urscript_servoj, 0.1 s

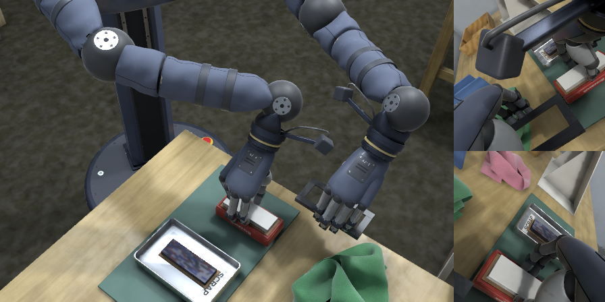R joints 73 -13 -88 45 42 -100 117, 612 40 48, -2 1 -100, 51 -86 -2, 33, tips 15 22 124, 24 69 125, 7 69 125, -10 42 56, -22 41 51. L joints 63 15 -29 41 67 -81 -55, 690 169 88, -9 -5 -99, -46 89 0, 57, tips 15 -8 124, 21 -80 125, 4 -80 125, -12 -79 122, -27 -76 109. Torso joints 683. Base. Camera 1122 -214 867, -61 25 -75, 38 93 0
servoj([1.2721, -0.2270, -1.5301, 0.7809, 0.7380, -1.7481, 2.0422]) # right
rq_move(168) # right
set_thumb([0.015, 0.022, 0.124]) # right
set_index([0.024, 0.069, 0.125]) # right
set_middle([0.007, 0.069, 0.125]) # right
set_ring([-0.010, 0.042, 0.056]) # right
set_little([-0.022, 0.041, 0.051]) # right
servoj([1.1039, 0.2639, -0.5134, 0.7092, 1.1624, -1.4186, -0.9521]) # left
rq_move(104) # left
set_thumb([0.015, -0.008, 0.124]) # left
set_index([0.021, -0.080, 0.125]) # left
set_middle([0.004, -0.080, 0.125]) # left
set_ring([-0.012, -0.079, 0.122]) # left
set_little([-0.027, -0.076, 0.109]) # left
set_torso([0.683])
set_base([0.000, 0.000, 0.0000])

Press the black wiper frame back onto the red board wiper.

servoj([1.2749, -0.2257, -1.5277, 0.7849, 0.7390, -1.7526, 2.0413]) # right
rq_move(151) # right
set_thumb([0.015, 0.018, 0.124]) # right
set_index([0.024, 0.073, 0.125]) # right
set_middle([0.007, 0.073, 0.125]) # right
set_ring([-0.011, 0.042, 0.056]) # right
set_little([-0.021, 0.041, 0.051]) # right
rq_move(146) # left
set_thumb([0.014, -0.028, 0.123]) # left
set_index([0.021, -0.071, 0.125]) # left
set_middle([0.004, -0.072, 0.124]) # left
set_ring([-0.012, -0.077, 0.122]) # left
set_base([0.000, 0.000, -0.0004])
